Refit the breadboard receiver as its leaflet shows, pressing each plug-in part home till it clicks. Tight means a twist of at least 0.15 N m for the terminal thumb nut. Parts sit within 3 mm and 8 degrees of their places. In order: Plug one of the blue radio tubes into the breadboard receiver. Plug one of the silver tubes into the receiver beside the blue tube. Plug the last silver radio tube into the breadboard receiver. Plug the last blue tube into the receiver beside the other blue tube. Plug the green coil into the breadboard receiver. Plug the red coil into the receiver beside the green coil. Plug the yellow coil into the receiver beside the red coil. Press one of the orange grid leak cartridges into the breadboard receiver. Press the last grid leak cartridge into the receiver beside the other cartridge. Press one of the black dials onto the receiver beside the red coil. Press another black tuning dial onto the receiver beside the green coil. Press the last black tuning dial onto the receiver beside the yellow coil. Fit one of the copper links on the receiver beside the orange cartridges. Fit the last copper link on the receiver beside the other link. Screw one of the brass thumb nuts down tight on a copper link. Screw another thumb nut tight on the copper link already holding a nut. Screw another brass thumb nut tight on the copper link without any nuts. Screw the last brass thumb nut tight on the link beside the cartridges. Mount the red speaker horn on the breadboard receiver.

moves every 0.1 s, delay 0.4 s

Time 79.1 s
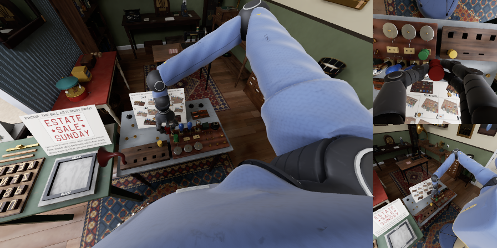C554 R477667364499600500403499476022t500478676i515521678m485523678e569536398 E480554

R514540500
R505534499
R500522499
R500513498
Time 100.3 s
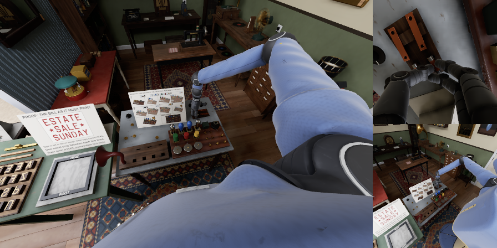C554 R522708430500600500472500404000t500487676i515508675m485495663e600558391 E480554

R533460452507501502500e560478470
R527467444507501502500e554485469
R520480438507502501500
R513494436506502501500
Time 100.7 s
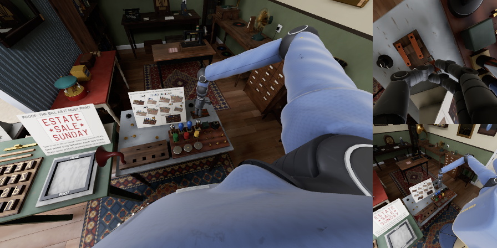C554 R531696422499600504471503404000t500487676i515509675m485495663e613552387 E480554

R508510441505501501500e524512484
R504522452504501501500
R502528471e510526492
R501529486e508528493
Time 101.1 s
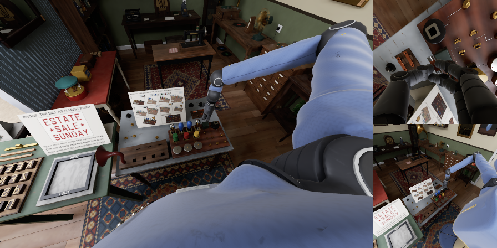C554 R541684400496599516468514406000t500487676i515509675m485495663e635545375 E480554

R500523495
R499515498
R499507499
hold
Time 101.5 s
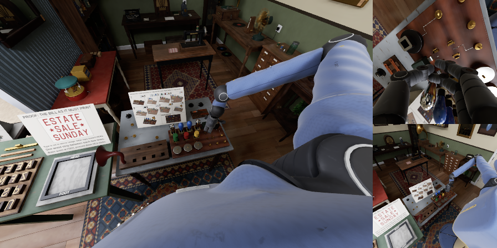C554 R544693383495598520467518407000t500487676i515509675m485495663e641552370 E480554

R500501499
R500501499
hold
hold
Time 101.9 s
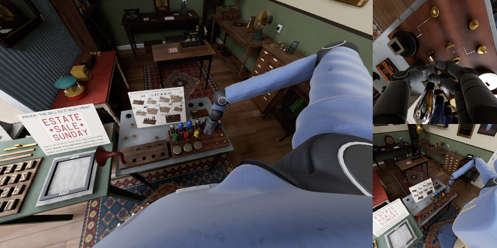C554 R543698383495598520467517407000t500487676i515509675m485495663e641558370 E480554

hold
R499502499500498501500
R499505499501497501500
R499506499
R499506499
R499506499
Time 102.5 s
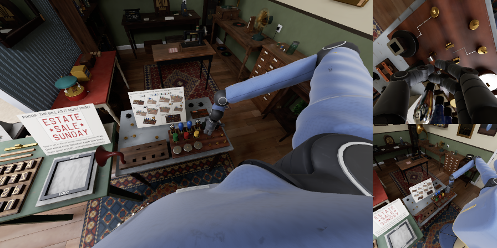C554 R544698383495598520467517407000t500487676i515509675m485495663e641558370 E480554

R500506499
R500505499
R500506499
R499507499
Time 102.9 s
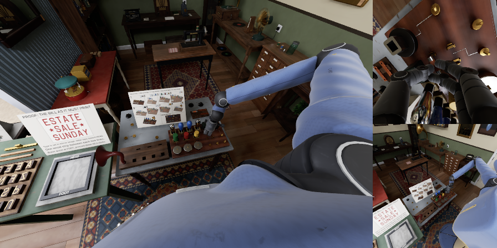C554 R543701383494598521469518406000t500487676i515509675m485495663e642559369 E480554

R499507499
R499507499
R499508499
R499500499
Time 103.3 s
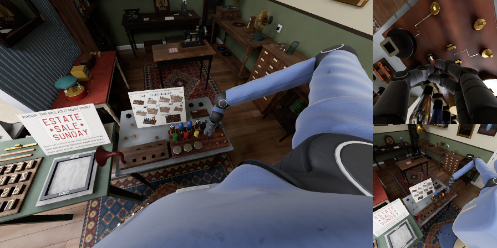C554 R543703383494598521469518407000t500487676i515508675m485495663e642560369 E480554

hold
hold
hold
hold
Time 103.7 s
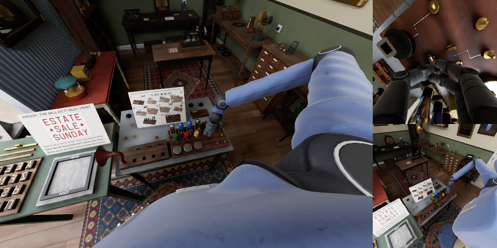C554 R543704383494598521469518407000t500487676i515508674m485495663e641561370 E480554

hold
Rt500502498i500500499
Rt500491500i500515502
Rt500488499
Rt500494500i500516503
Rt500501500i500504501
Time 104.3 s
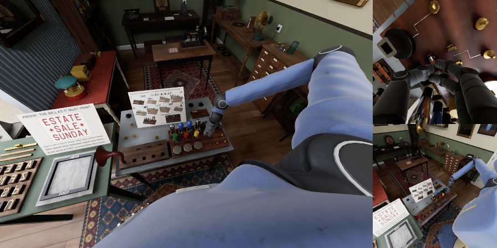C554 R543704383494598521469518407000t500487676i515509675m485495663e641561370 E480554

Rt500506501i500498501
Rt500510501i500493502
Rt500507501i500489502
Rt500502500i500489501
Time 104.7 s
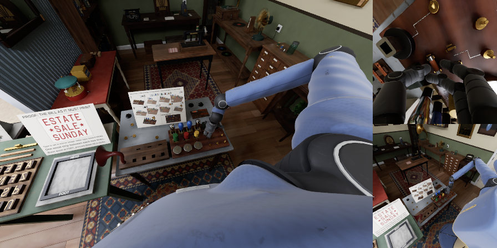C554 R543704383494598521469518407005t500479675i515521676m485491661e641561370 E480554

Rt500500499i500490499
Ri500496497
Rt500500499i500504498
R500498499i500511498
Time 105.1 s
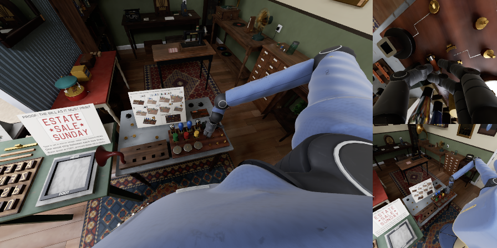C554 R543704383494598521469518406000t500484678i515514678m485493663e642561369 E480554

R500488499t500501499i500510498
R499476500t500501499i500507499
R498467504i500500501
R498463510499500500500i500497502e508477496
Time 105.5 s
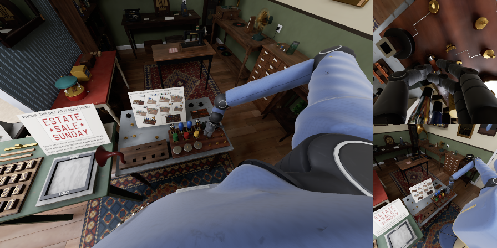C554 R543704383494598521469518407000t500482677i515513677m485492663e642561370 E480554

R495463528497499499500t500501500i500496502
R491468546494499497500
R483481558491499496500
R476494563490499496500t500501500e455489533
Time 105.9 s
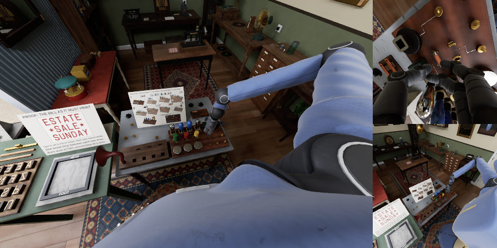C554 R543693384493598521469518406003t500481677i515520677m485492662e644557368 E480554

R471505562490499496500e445495536
R469511558492499497500e442501534
R469516555495500498500
R471518552498500499500
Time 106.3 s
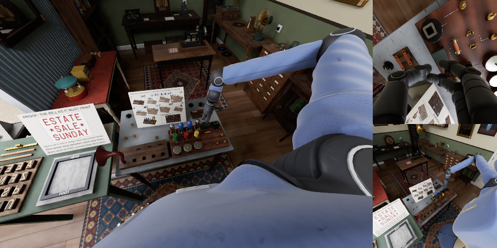C554 R538682404496599511471509405001t500481677i515517678m485492662e638549373 E480554

R476523544
R482525534e464516513
R489528520e476515507
R495526509e485514504
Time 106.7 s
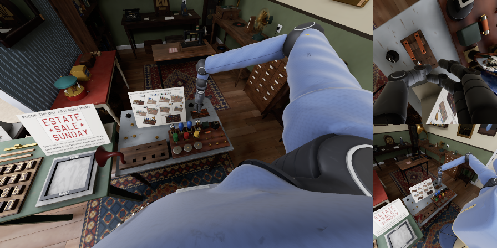C554 R526688428500600499472499404001t500481677i515517678m485492662e615549386 E480554

R499521501
R501513499
R501507498
R500504498
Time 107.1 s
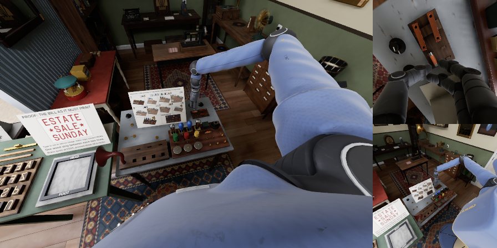C554 R519699441500600499473499404001t500481677i515517678m485492662e599555392 E480554

hold
hold
hold
R500509499
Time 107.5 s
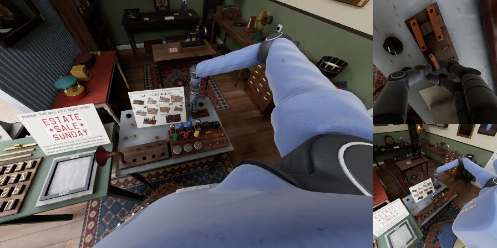C554 R519703441500600500473500404001t500481677i515517678m485492662e596559392 E480554

R500516499
R500517498
R499511499
hold
hold
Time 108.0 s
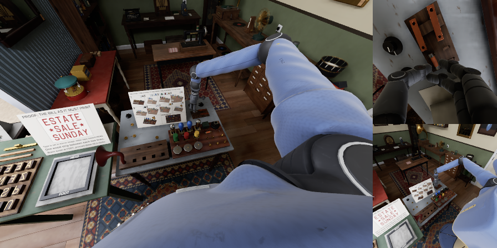C554 R519705442500600500473500404001t500481677i515517678m485492662e596560392 E480554

hold
hold
Rt500513496i500489497
Rt500517494i500481491
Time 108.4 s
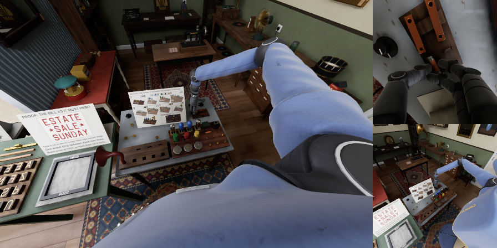C554 R519710441500600500473500404001t500481677i515517678m485492662e595563392 E480554

hold
Ri500483491
Rt500521490i500479488
Rt500522490
hold
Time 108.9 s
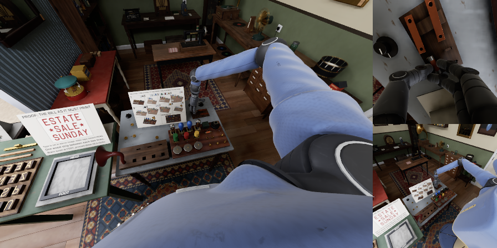C554 R519710441500600500473500404000t500485676i515510676m485493663e595563392 E480554

hold
Rt500520490
hold
hold
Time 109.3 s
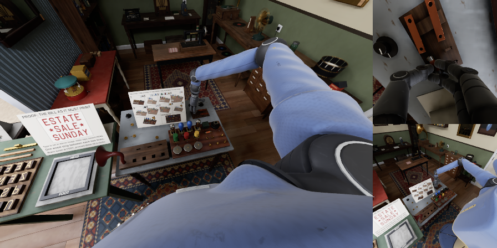C554 R519710441500600500473500404000t500486676i515508675m485494663e595563392 E480554

R500493499
R501486497
R506483490
R514483480
R524477470500501500500e535483489
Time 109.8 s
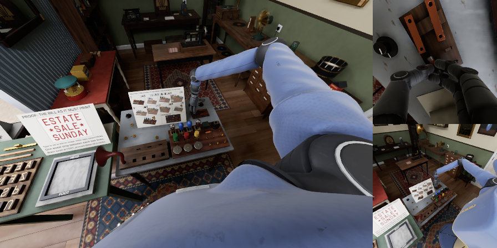C554 R519710441500600500473500404000t500487676i515508675m485495663e595563392 E480554

R530470461e546479483
R532467455500501500500e550480479
R530468451499501500500e547483478
R525473446499501499500
